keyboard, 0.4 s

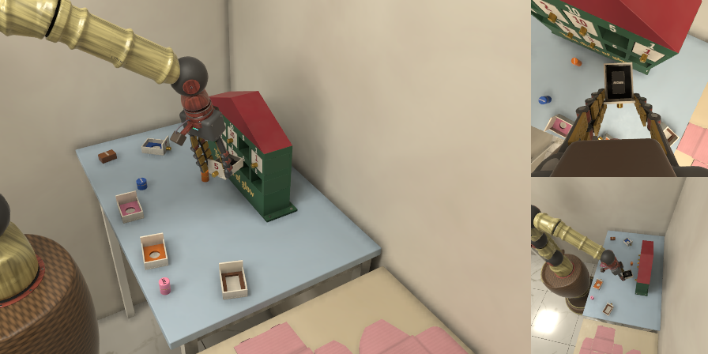R -114 699 1012, 15 97 21, 83 -1 -56, 55. Base. Camera 881, 1 59 81, 100 -1 0

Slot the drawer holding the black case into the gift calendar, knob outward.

> a13 w53 e22 x3
